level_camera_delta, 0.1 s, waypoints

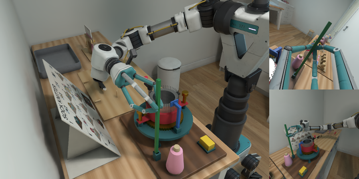R 43 388 448, 60 19 -78, -80 1 -61, 4, tips 0 -12 199, 4 5 197, -4 5 197. Base. Camera 648, -3 58 81, 100 5 0

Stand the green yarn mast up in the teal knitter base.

R501500501500501500520t500525490i478484488m522483487 B500499500
